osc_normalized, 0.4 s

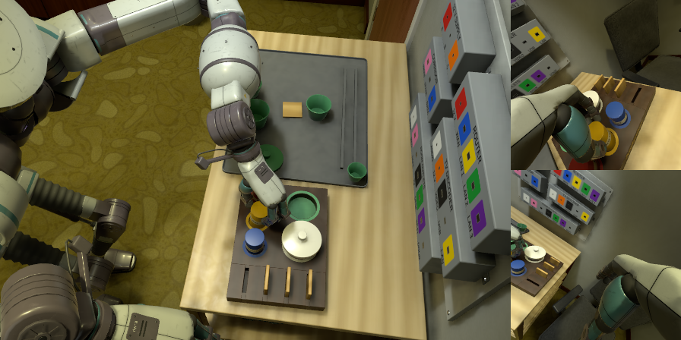R 576 -395 321, 0 0 -100, 100 0 0, 119, tips 21 -14 152, 30 130 154, 6 130 155. L 674 -26 98, -7 -1 -100, -86 51 6, 38, tips 22 -25 153, 34 -83 154, 9 -86 154. Base. Camera 727 -524 1060, -7 54 -84, 99 12 -1

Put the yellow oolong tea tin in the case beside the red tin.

[0.000, 0.000, 0.000, 0.000, 0.000, 0.000, -1.00, 0.000, 0.000, 0.000, 0.000, 0.000, 0.000, 0.000, 0.000, 0.000, -0.043, -0.009, -0.055, 0.017, -0.116, 0.000, 0.60, 0.000, 0.000, 0.000, 0.000, 0.000, 0.000, 0.000, 0.000, 0.000, 0.000, 0.000, 0.000]
